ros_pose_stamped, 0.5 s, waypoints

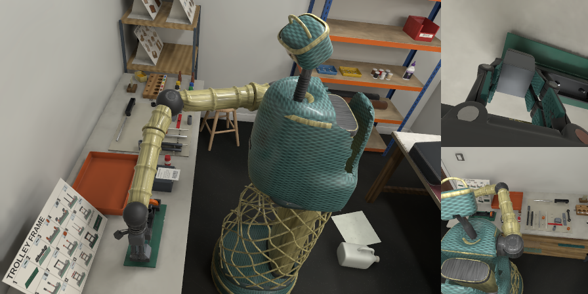R 620 389 82, 0 0 -100, 1 -100 0, 48. Base. Camera 399 1040 1223, -5 -75 -65, -99 -2 10
pose: {position: {x: 0.6199, y: 0.3893, z: 0.0825}, orientation: {x: 1.000, y: 0.005, z: 0.001, w: 0.000}}
gripper: {position: 0.0480}
base: {forward: 0.0000, left: 0.0000, turn_left: 0.000}

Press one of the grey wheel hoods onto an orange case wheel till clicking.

pose: {position: {x: 0.6199, y: 0.3893, z: 0.0705}, orientation: {x: 1.000, y: 0.000, z: 0.000, w: 0.001}}
gripper: {position: 0.0380}
base: {forward: 0.0000, left: 0.0000, turn_left: -0.001}
